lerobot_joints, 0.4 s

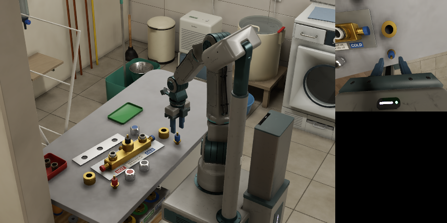R joints 65 10 38 136 -11 37 -9, 342 -165 86, -1 0 -100, -18 -98 0, 42. Torso joints 511. Base. Camera -638 1404 1387, 46 -70 -55, -84 -55 0
{"j1.pos": 65.3, "j2.pos": 10.5, "j3.pos": 37.6, "j4.pos": 135.8, "j5.pos": -10.8, "j6.pos": 36.8, "j7.pos": -9.2, "grip.pos": 38, "t1.pos": 511.0, "forward.pos": 0.0, "left.pos": 0.0, "turn_left.pos": 0.0}

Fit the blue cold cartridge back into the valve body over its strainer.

{"j1.pos": 61.9, "j2.pos": 14.9, "j3.pos": 34.6, "j4.pos": 137.1, "j5.pos": -16.4, "j6.pos": 31.9, "j7.pos": -3.9, "grip.pos": 38, "t1.pos": 511.0, "forward.pos": 0.0, "left.pos": 0.0, "turn_left.pos": 0.0}
